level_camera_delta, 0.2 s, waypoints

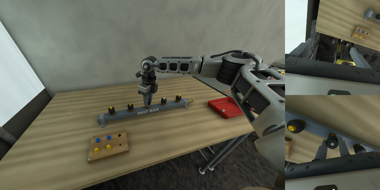R 31 334 420, 0 100 0, 61 0 80, 31. L -398 43 128, 0 100 0, 94 0 35, 110. Base. Head -20 34. Camera 417, 0 57 82, 100 0 0

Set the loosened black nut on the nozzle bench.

R500498500500500500490 L500500500 B500500500
